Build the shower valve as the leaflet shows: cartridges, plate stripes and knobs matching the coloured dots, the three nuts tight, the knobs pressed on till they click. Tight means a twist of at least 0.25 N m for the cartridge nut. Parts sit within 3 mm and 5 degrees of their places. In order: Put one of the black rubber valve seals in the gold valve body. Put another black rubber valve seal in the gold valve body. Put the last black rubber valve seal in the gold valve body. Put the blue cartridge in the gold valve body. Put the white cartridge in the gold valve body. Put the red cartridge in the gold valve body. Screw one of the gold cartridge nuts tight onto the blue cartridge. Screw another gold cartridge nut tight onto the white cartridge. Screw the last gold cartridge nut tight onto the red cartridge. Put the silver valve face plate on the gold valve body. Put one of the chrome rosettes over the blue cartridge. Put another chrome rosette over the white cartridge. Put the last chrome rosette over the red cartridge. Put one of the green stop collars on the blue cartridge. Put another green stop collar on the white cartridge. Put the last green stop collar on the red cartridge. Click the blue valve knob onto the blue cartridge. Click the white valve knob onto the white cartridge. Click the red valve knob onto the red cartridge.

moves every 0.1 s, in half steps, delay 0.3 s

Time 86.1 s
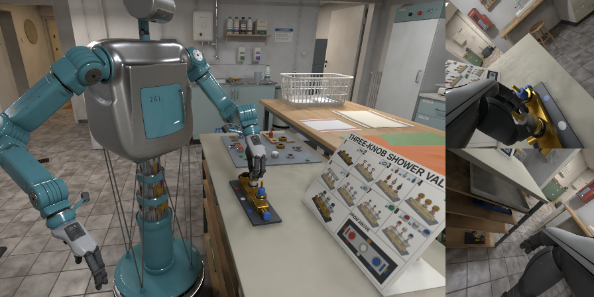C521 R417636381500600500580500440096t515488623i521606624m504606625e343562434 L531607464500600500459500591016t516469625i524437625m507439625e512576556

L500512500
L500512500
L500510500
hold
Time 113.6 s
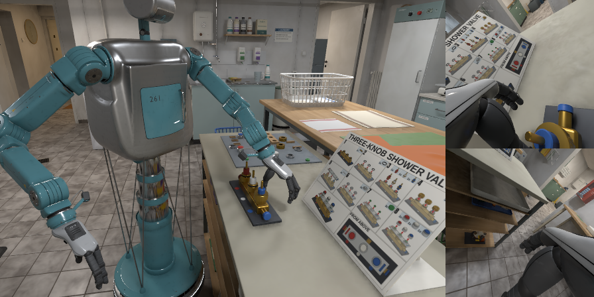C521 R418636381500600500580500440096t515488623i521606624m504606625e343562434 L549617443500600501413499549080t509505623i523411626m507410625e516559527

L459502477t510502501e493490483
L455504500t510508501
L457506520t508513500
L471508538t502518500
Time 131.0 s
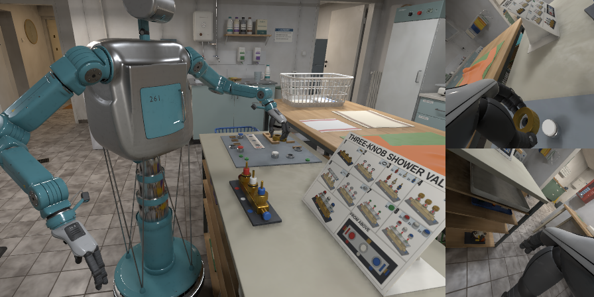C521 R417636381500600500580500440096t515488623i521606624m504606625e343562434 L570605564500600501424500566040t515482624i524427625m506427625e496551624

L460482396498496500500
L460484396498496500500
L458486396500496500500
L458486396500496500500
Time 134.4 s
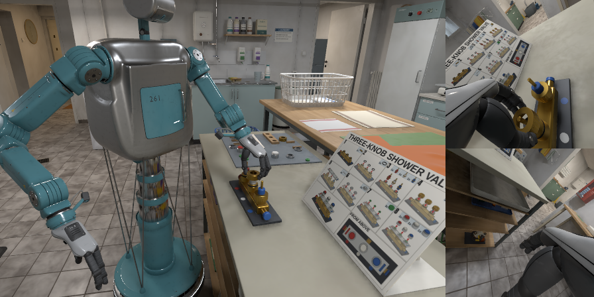C521 R417636381500600500580500440096t515488623i521606624m504606625e343562434 L530607464500600500415500553040t515482624i524427625m506427625e507578548

L500510500
L500510500
L500512500
L500512500
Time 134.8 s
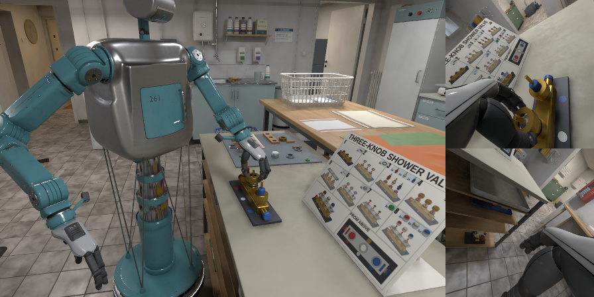C521 R417636381500600500580500440096t515488623i521606624m504606625e343562434 L530610464500600500415500553040t515482624i524427625m506427625e506579549

L500510500
L500510500
L500512500
L500512500
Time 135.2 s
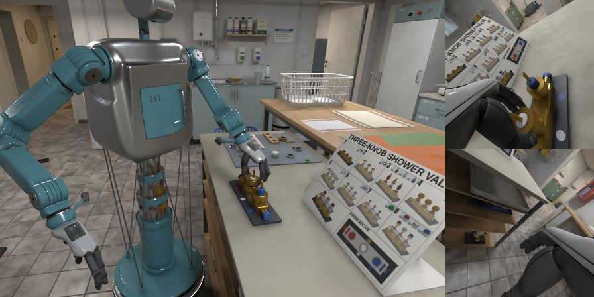C521 R417636381500600500580500440096t515488623i521606624m504606625e343562434 L530613464500600500415500553040t515482624i524427625m506427625e505579549

L498510500
L498506500
hold
hold
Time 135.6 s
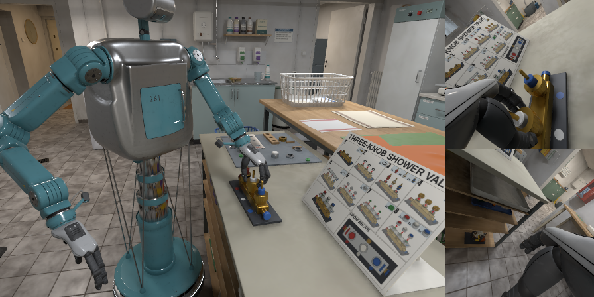C521 R417636381500600500580500440096t515488623i521606624m504606625e343562434 L530615464500600500415500553040t515482624i524427625m506427625e505580550

L513504506t501491499i499505499m500504499
L528504509502500500500t500499500i500501500m500501500
L548502507t499500500i500499500m500498500
L561500499t498499499i500497500m500496500
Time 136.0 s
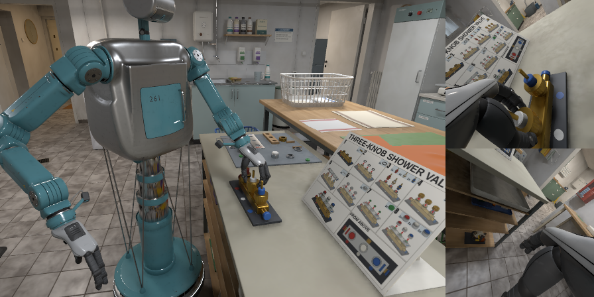C521 R417636381500600500580500440096t515488623i521606624m504606625e343562434 L531615464500600499415500553041t515482624i524427625m506427625e505580550

L557500481t500495499i500496500m500496500
L542500464t503494500i500496500m500496500e518478464
L521498451t506500500i500491500m500492500
L502498449t508507501i500487500m500487500
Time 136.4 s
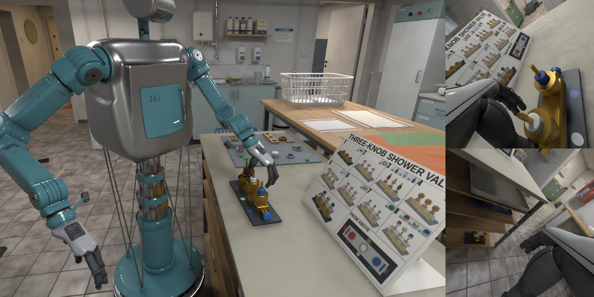C521 R417636381500600500580500440096t515488623i521606624m504606625e343562434 L540616465500600501415499553051t511492624i524426625m506426625e507578550

L479500455t510511501
L463502468t511514501
L455502490t511517500
L456506513t506520499
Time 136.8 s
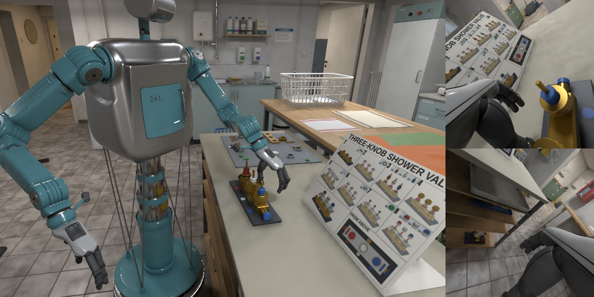C521 R418636381500600500580500440096t515488623i521606624m504606625e343562434 L545616456500600500415500553057t509486624i524414625m506414625e510574542

L469506532t499518498
L487504541t496512498
L506502542t495506498
L523500536t493500499
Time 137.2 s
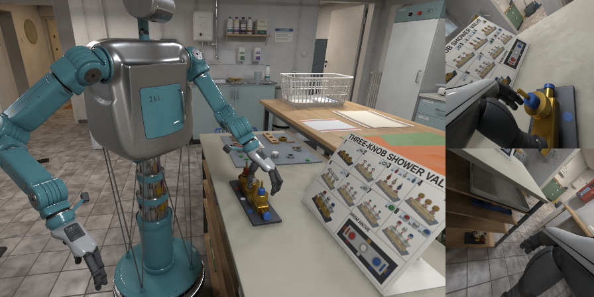C521 R417636381500600500580500440096t515488623i521606624m504606625e343562434 L536616454500600500415500553072t525498625i524411625m506411625e507575539

L535500522t493496500
L544500506t492493501
L544498486t493489502
L534498467t497486502
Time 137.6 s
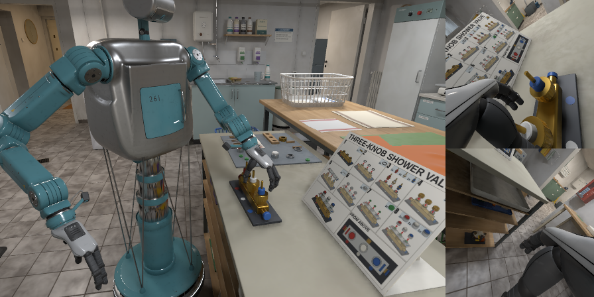C521 R417636381500600500580500440096t515488623i521606624m504606625e343562434 L538616462500600500415500553083t522509622i524411625m506411625e507578547

L514498455t503488501
L491500455t508490501
L473500462t511495501
L459502475t512501501e488502482
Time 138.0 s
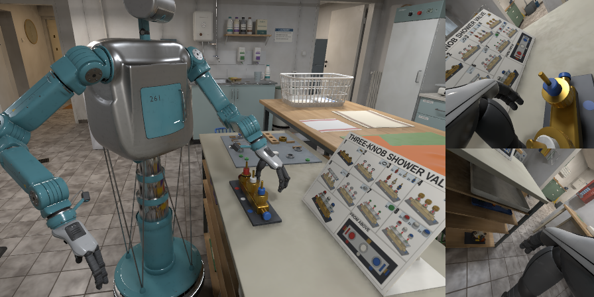C521 R418636381500600500580500440096t515488623i521606624m504606625e343562434 L545616461500600501415500553076t506502623i524411625m506411625e509575545

L453504497t511507501
L456506516t507513501
L470506536t501515500
L490506545t495515500
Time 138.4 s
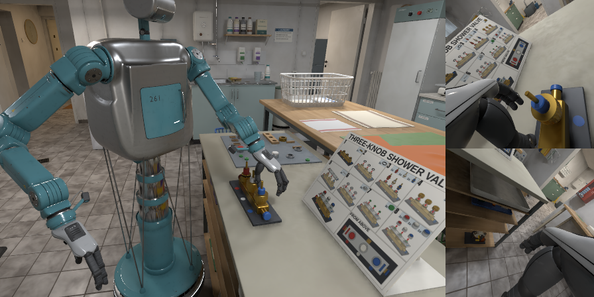C521 R418636381500600500580500440096t515488623i521606624m504606625e343562434 L541616453500600500415500553057t516483624i524411625m506411625e508574539

L510504543t493511499
L529502537t492506499
L543502520t491499500
L549500503t490494501
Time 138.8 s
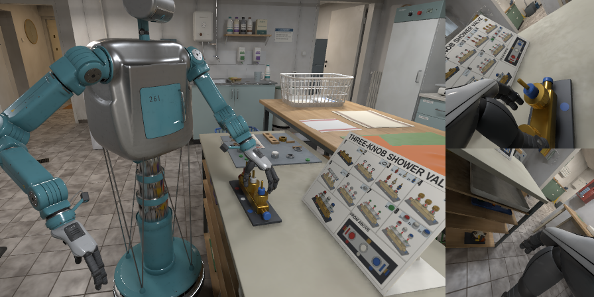C521 R417636381500600500580500440096t515488623i521606624m504606625e343562434 L535616459500600500415500553075t526501624i524411625m506411625e506577544

L548498483t488488501
L536498463t495484501
L510498453t502487501
L486498456t507491501
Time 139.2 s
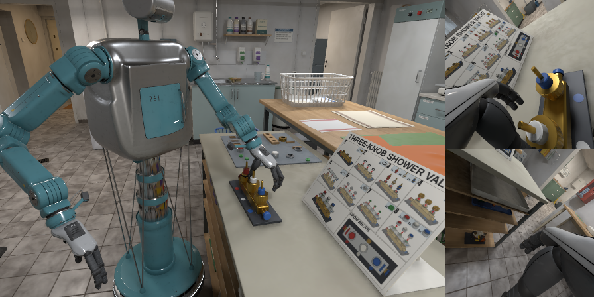C521 R417636381500600500580500440096t515488623i521606624m504606625e343562434 L541617463500600501415499553084t515510623i524411625m506411625e509577548

L467500468t510496501
L457502480t511502501
L453504501t510508501
L457506522t507514501
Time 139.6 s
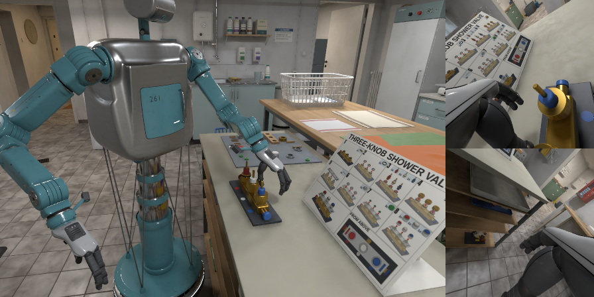C521 R418636381500600500580500440096t515488623i521606624m504606625e343562434 L545616456500600501415500553064t506490623i524411625m506411625e509574541

L475508539t501517500e499514537
L495506548t494517499
L516504544t492513499
L533504534t491506499
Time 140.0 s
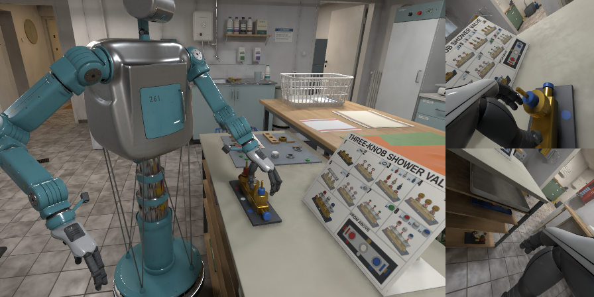C521 R417636381500600500580500440096t515488623i521606624m504606625e343562434 L536616455500600500415500553062t525487625i524411625m506411625e506576540

L544502516t490499500
L551500499t489493501
L545498477t489488501
L529498460t497486501
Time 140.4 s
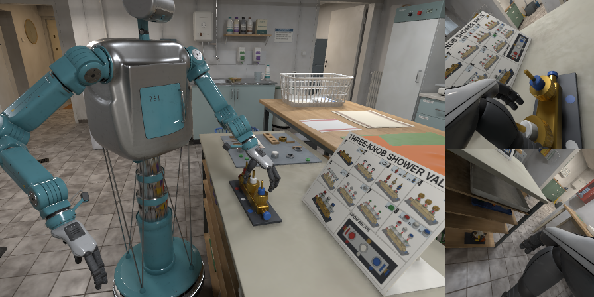C521 R417636381500600500580500440096t515488623i521606624m504606625e343562434 L538617463500600500415500553083t523509623i524411625m506411625e507577548

L503498453t503488501
L482498457t507492501
L465500468t511497501
L452502483t512503501
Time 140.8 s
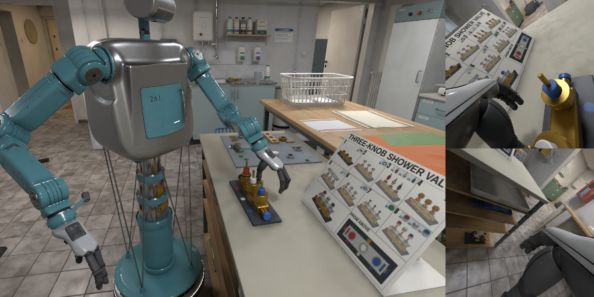C521 R418636381500600500580500440096t515488623i521606624m504606625e343562434 L546617459500600501415500553072t504498623i524411625m506411625e510575544

L450506503t513510501
L456508527t510516501
L472510544t504520500
L488506553t497518499
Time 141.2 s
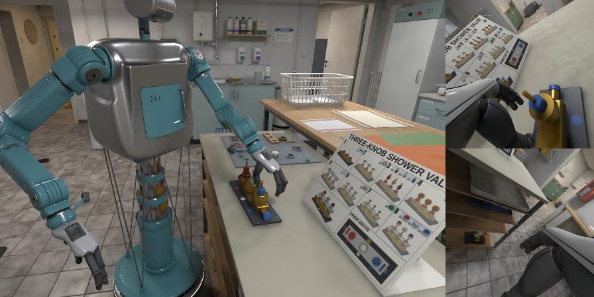C521 R418636381500600500580500440096t515488623i521606624m504606625e343562434 L541616453500600500416500553055t511481623i524411625m506411625e508574539

L481506548t494519499e502512544
L471502538t490513499
L475498517t491499500
Lt493493501
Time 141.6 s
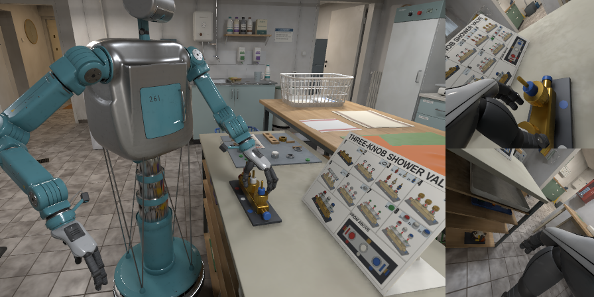C521 R417636381500600500580500440096t515488623i521606624m504606625e343562434 L534617460500600500415500552072t527498624i524411625m506411625e505578545

Lt496492501
L500502500
Lt500496500i500503500m500503500
Lt500494500i500506500m500505500
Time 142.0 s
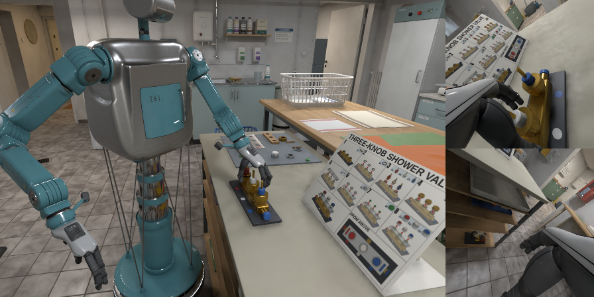C521 R417636381500600500580500440096t515488623i521606624m504606625e343562434 L530617464500600500415500553073t515499624i524411625m506411625e505579550

Lt500494500m500505500
Lt500494500i500505500m500505500
Lt500495500i500505500m500505500
Lt500495500i500505500m500505500
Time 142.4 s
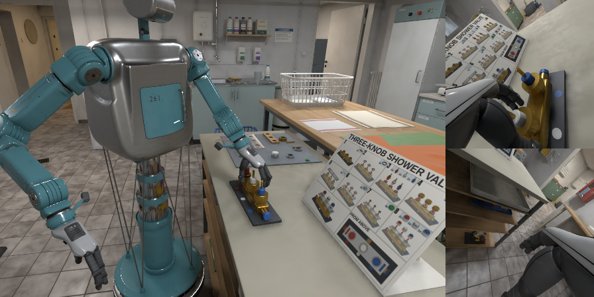C521 R417636381500600500580500440096t515488623i521606624m504606625e343562434 L530617464500600500415500553063t515493624i524415625m506415625e505579550

Lt500495500i500505500m500505500
Lt500496500i500505500m500505500
Lt500496500i500505500m500504500
Lt500496500i500505500m500504500
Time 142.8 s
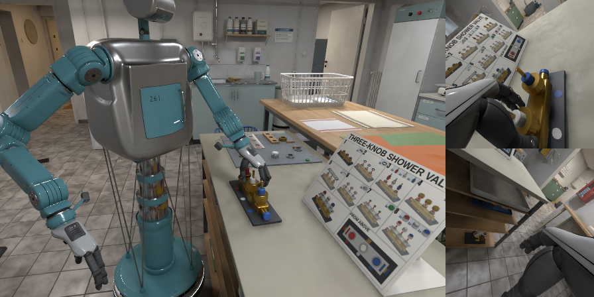C521 R417636381500600500580500440096t515488623i521606624m504606625e343562434 L530617464500600500415500553051t515487624i524421625m506421625e505579550

Lt500496500i500499500m500499500
Lt500493499i499503499m500503499
Lt501478496i499511498m500510497
Lt503465489i498519495m499518494
L500500500500502500500t504463487i498520495m499519494
L500500500500512500500t504461487i498522495m500520494
L502498500500522500500
L500498500500528500500
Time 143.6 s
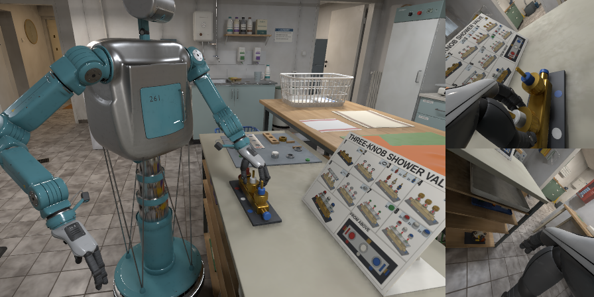C521 R417636381500600500580500440096t515488623i521606624m504606625e343562434 L530617464500600500415500553040t515481624i524426625m506426625e505579550

L500500500500528500500t502461486
L498500498500530500500
L498500498500530502500
L498500498500522502500t496461486m500517494
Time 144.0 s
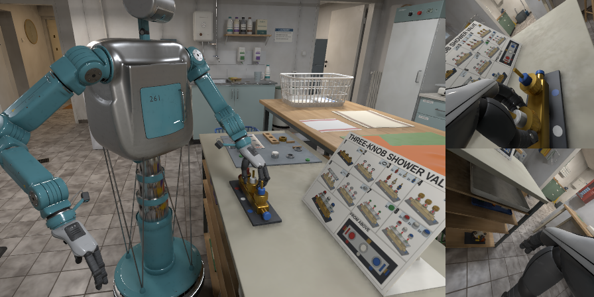C521 R418636381500600500580500440096t515488623i521606624m504606625e343562434 L530617464500600500423500563039t519481624i525427626m506427625e507579552

L496500499498516500500
L496500499498512500500
L498500498500512500500t494462486
L497500496500512500500
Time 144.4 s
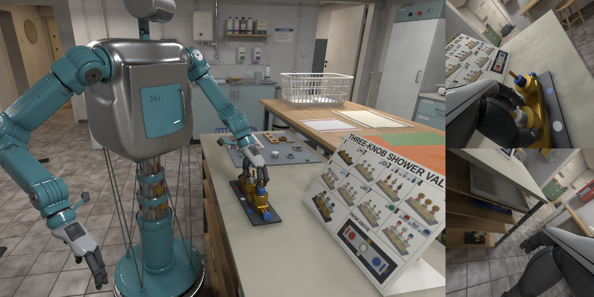C521 R418636381500600500580500440096t515488623i521606624m504606625e343562434 L531617464500600501434499575038t522480624i525427626m506428625e510577555

L498500498500512500500
L500500500500498500500t492462486
hold
hold
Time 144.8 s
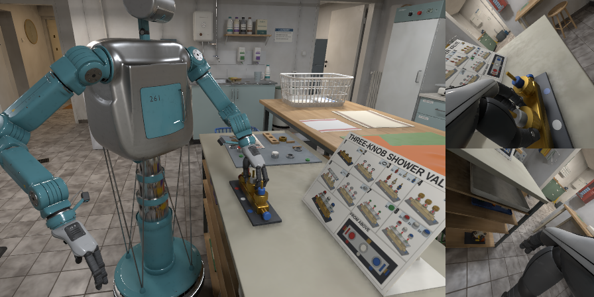C521 R418636381500600500580500440096t515488623i521606624m504606625e343562434 L531617464500600500441500581038t522480624i525427626m505428625e511576556

hold
Lt492462485
Lt496476494i498513497m501511497
L500498500t499496500i500502500m500502500
Lt500501500i500499500m500499500
Lt500501500i500499500m500499500
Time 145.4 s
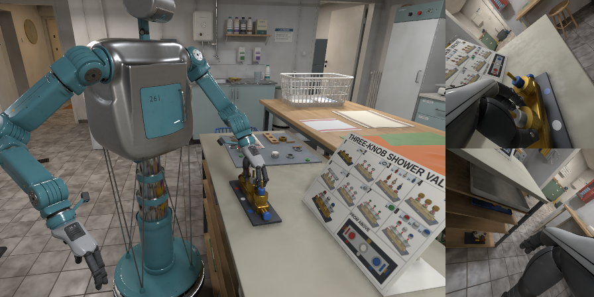C521 R417636381500600500580500440096t515488623i521606624m504606625e343562434 L530617464500600500439500579038t520480624i525427626m505428625e511576556

Lt499501500i500498500m500498500
Lt500502500i500498500m500498500
Lt498507499i499494499m501493499
Lt497510499i499490499m502487499
Lt496507500i499492500m502491500
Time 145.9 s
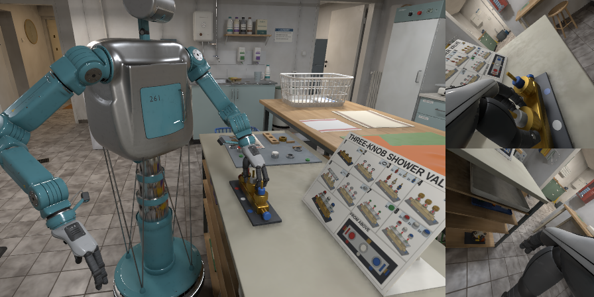C521 R417636381500600500580500440096t515488623i521606624m504606625e343562434 L531616464500600500440500580043t521483625i526425626m504425626e511576556

Lt497503500m501497500
Lt498500500
hold
Lt499500500
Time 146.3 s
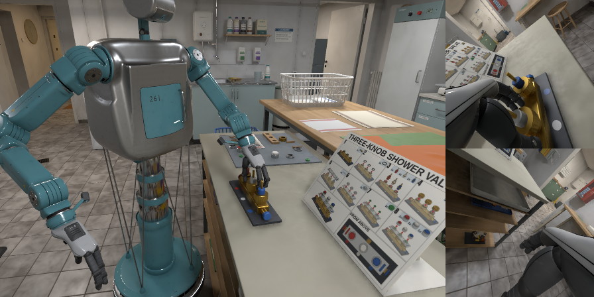C521 R417636381500600500580500440096t515488623i521606624m504606625e343562434 L530616464500600500440500580062t518492624i525416625m506414625e511576556

hold
L500492500
L500480500
L502460500
L502436500
L500424500
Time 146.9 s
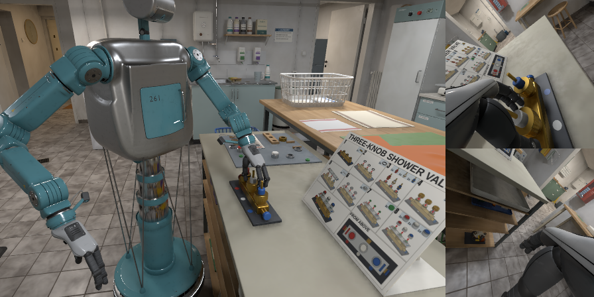C521 R417636381500600500580500440096t515488623i521606624m504606625e343562434 L530615464500600500440500580063t515492624i524414626m506415625e511576556

L500430500
L502448510500496500500
L511470528500488500500
L522490553500480502500
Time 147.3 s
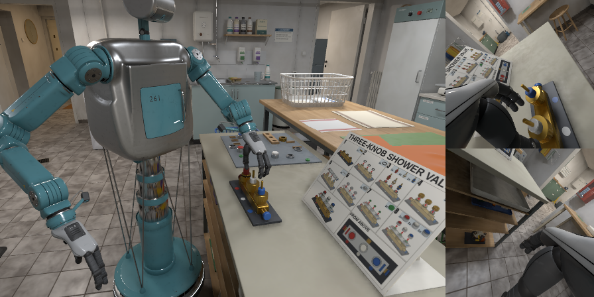C521 R417636381500600500580500440096t515488623i521606624m504606625e343562434 L531602464500600500440500580063t515492624i524414626m506415625e514573555

L531498576500472502500
L536500593502464500500
L539500600502462500500e500498575
L540502602500462500500e498494578
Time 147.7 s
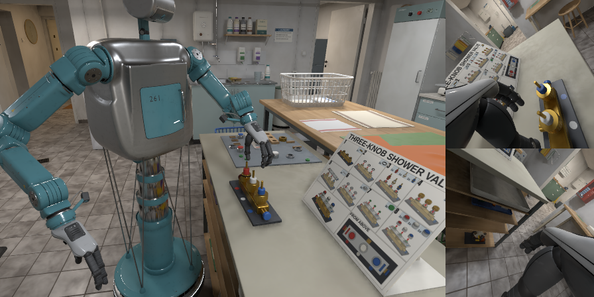C521 R417636381500600500580500440096t515488623i521606624m504606625e343562434 L534597472500600500432500573063t515492624i524414626m506415625e516572558

L540502602500460500500e494492576
L540504602502460500500
L542504602502462500500
L542504602502462500500
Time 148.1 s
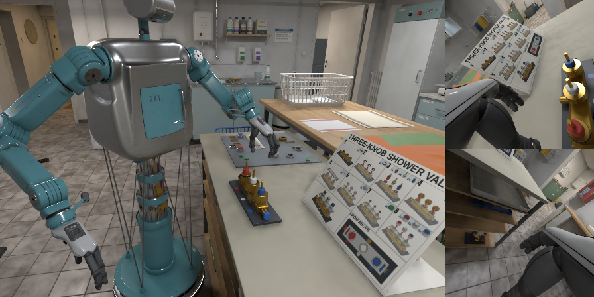C521 R417636381500600500580500440096t515488623i521606624m504606625e343562434 L542597493500600500414500552063t515492624i524414626m506415625e516572573

L539504600502462500500
L539506600502460500500
L540506602500460500500e486472564
L540506602500462500500e486468564
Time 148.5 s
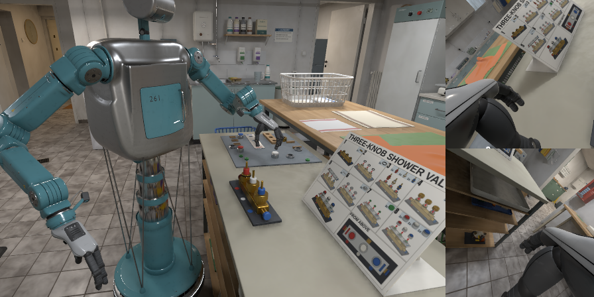C521 R417636381500600500580500440096t515488623i521606624m504606625e343562434 L549597512500600500404500529063t515492624i524414626m506415625e513570589

L540506602502462500500e484468556
L540508602502462500500
L540508602502460500500
L539508600502460500500
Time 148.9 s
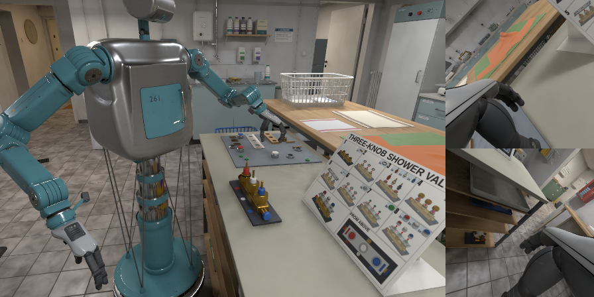C521 R417636381500600500580500440096t515488623i521606624m504606625e343562434 L559599537500600500400500497063t515492624i524414626m506415625e510564603

L540508602502462500500
L540510602500462500500
L540510602500460498500e486486521
L539512600502460498500e491490516
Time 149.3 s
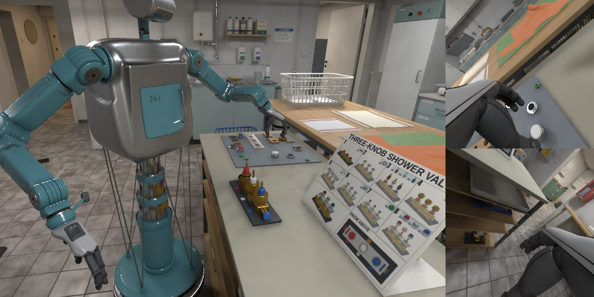C521 R417636381500600500580500440096t515488623i521606624m504606625e343562434 L567600558499600500405500469063t515492624i524414626m506415625e505559612

L541512600502462500500
L542514602502462500500
L540516602502462500500
L538518603502460500500
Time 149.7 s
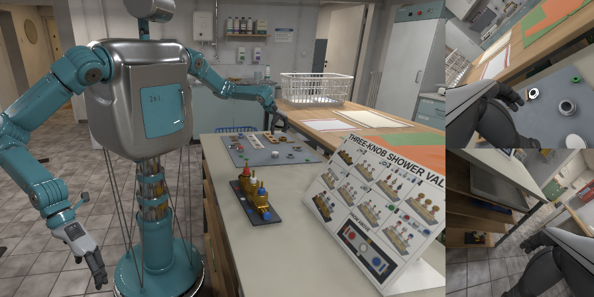C521 R417636381500600500580500440096t515488623i521606624m504606625e343562434 L576603580500600500418500443063t515492624i524414626m506415625e502556617

L539518600502460500500e517496491
L541522600502462500500e524494485
L541526600502462498500e530496478
L539532596502464498500
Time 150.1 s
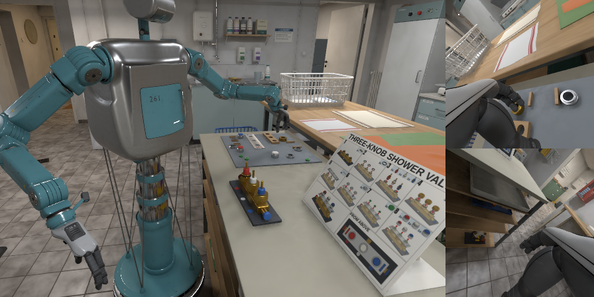C521 R417636381500600500580500440096t515488623i521606624m504606625e343562434 L584606602499600500437499422063t515492624i524414626m506415625e502556617

L534542583502468500500
L526544562502476500500
L514540532502488498500
L506528511
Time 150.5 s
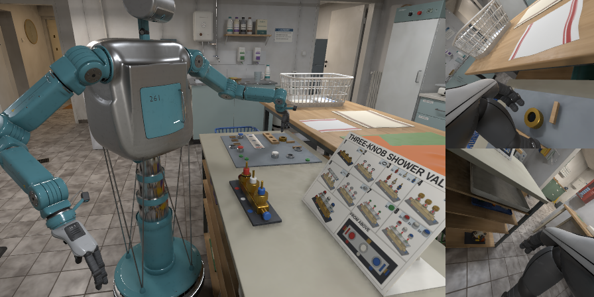C521 R417636381500600500580500440096t515488623i521606624m504606625e343562434 L592612623499600500461499408063t515492624i524414626m506415625e509555612

L502514500
L502504498
L500500498500500500500
hold
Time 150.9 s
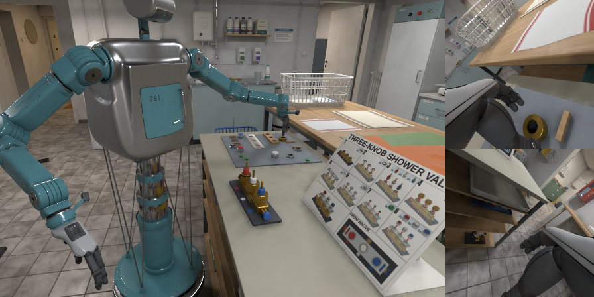C521 R417636381500600500580500440096t515488623i521606624m504606625e343562434 L595619629500600500468500405063t515492624i524414626m506415625e514556606

hold
L500508502
L499520504
L497534505
L497540505
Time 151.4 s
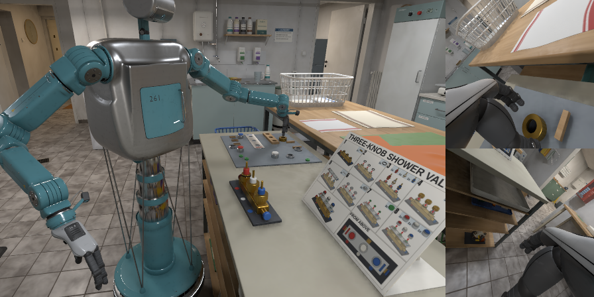C521 R417636381500600500580500440096t515488623i521606624m504606625e343562434 L594619629500600500468500405063t515492624i524414626m506415625e514557606

L498536502
L500524500
L500512500
hold
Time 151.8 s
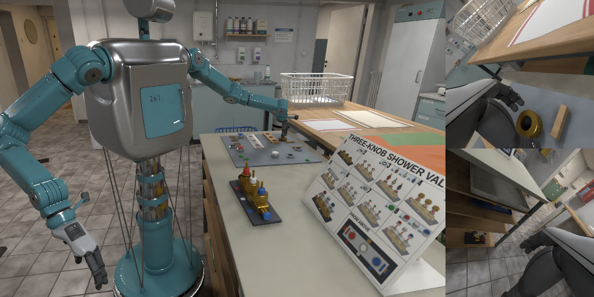C521 R417636381500600500580500440096t515488623i521606624m504606625e343562434 L594627630500600500468500405063t515492624i524414626m506415625e515558603

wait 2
Lt500494500i500505500m500505500
hold
Lt500495500i500504500m500505500
Lt500496500i500505500m500505500
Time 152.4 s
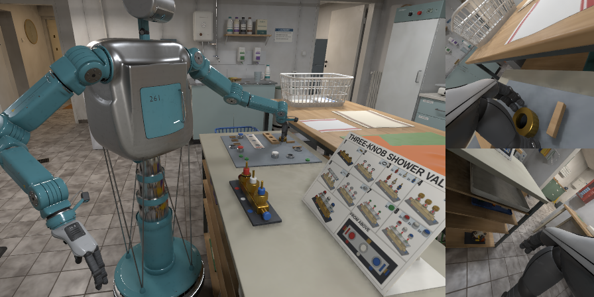C521 R417636381500600500580500440096t515488623i521606624m504606625e343562434 L594629630500600500468500405063t515492624i524414626m506415625e516559601

Lt500496500i500505500m500505500
Lt499496500i500505500m500505500
Lt499496500i500506500m500505500
Lt500496500i500506500m500499500
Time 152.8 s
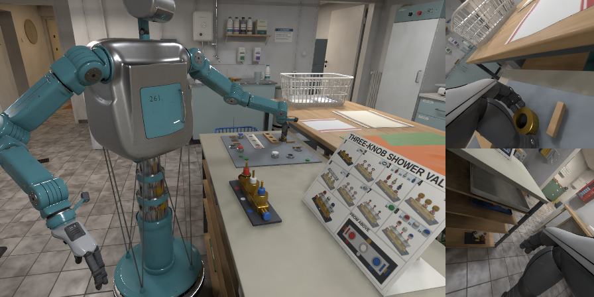C521 R417636381500600500580500440096t515488623i521606624m504606625e343562434 L594629630500600500468500405050t516486624i524420626m506421625e516559601

Lt500501500i500506500m500499500
Lt500495499i499503499m500503499
Lt501488499i499505499m500507499
Lt501483497i499507498m500508498
